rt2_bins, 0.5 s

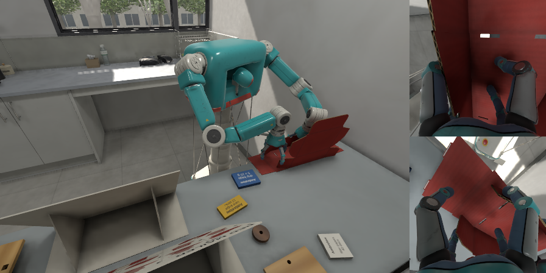R 404 -73 52, 3 9 -99, 40 91 10, 106, tips 0 -60 123, 62 0 123, 0 59 123, -62 0 123. L 433 133 21, -21 13 -97, 91 40 -15, 79, tips 0 46 123, 48 0 123, 0 -46 123, -34 0 122. Base. Camera 687 -786 630, -61 56 -57, 68 74 0

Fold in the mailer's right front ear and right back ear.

0 129 130 128 128 128 128 165 128 147 128 98 128 126 128 99 126 157 128 126 128 128 128 128 128 128 100 128 128 128 128 128 128 128 128 128 128 128 128 128 128 128
